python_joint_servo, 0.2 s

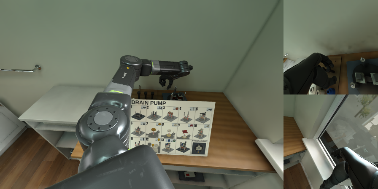R joints 107 49 -65 108 -100 103 -125, 442 -211 1308, 0 0 -100, 100 0 0, 96, tips 15 -12 123, 21 106 124, 4 106 125, -13 107 122, -28 104 102. L joints 84 64 -96 71 54 -91 107, 464 601 994, -3 2 -100, 12 -99 -3, 29, tips 15 -25 124, 23 -69 125, 6 -69 125, -10 -40 66, -21 -40 59. Torso joints 385. Base. Head 65 41. Camera 28 77 1485, 32 69 -65, 91 -42 0
right.servo_j([1.868, 0.854, -1.135, 1.884, -1.740, 1.797, -2.180])
right.gripper.move(0.096)
right.move_thumb(0.015, -0.012, 0.123)
right.move_index(0.021, 0.106, 0.124)
right.move_middle(0.004, 0.106, 0.125)
right.move_ring(-0.013, 0.107, 0.122)
right.move_little(-0.028, 0.104, 0.102)
left.servo_j([1.467, 1.119, -1.670, 1.246, 0.949, -1.591, 1.873])
left.gripper.move(0.029)
left.move_thumb(0.015, -0.025, 0.124)
left.move_index(0.023, -0.069, 0.125)
left.move_middle(0.006, -0.069, 0.125)
left.move_ring(-0.010, -0.040, 0.066)
left.move_little(-0.021, -0.040, 0.059)
torso.move(0.385)
base.move(0.000, 0.000, 0.000)
head.move(1.136, 0.712)

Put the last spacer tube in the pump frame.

right.servo_j([1.866, 0.854, -1.136, 1.884, -1.742, 1.795, -2.181])
left.servo_j([1.461, 1.227, -1.690, 1.261, 0.948, -1.507, 1.819])
left.move_middle(0.006, -0.070, 0.125)
left.move_little(-0.022, -0.040, 0.058)
